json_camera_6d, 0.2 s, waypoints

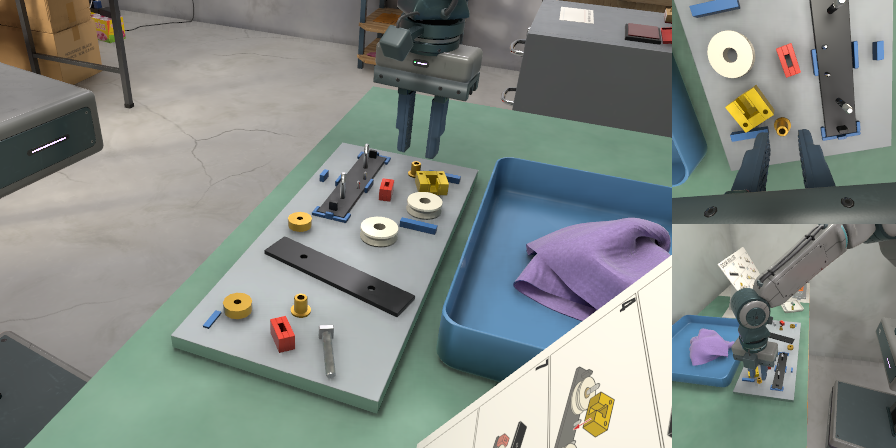R 100 -98 772, -3 84 54, -89 -27 36, 25. Camera 394, 3 -84 -55
{"arm": {"position": [0.100, -0.098, 0.772], "rotation": [-0.449, 0.474, -0.757, -0.893, -0.270, 0.361], "gripper": 0.025}}

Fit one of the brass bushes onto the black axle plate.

{"arm": {"position": [0.099, -0.091, 0.772], "rotation": [-0.273, 0.516, -0.812, -0.961, -0.176, 0.211], "gripper": 0.025}}
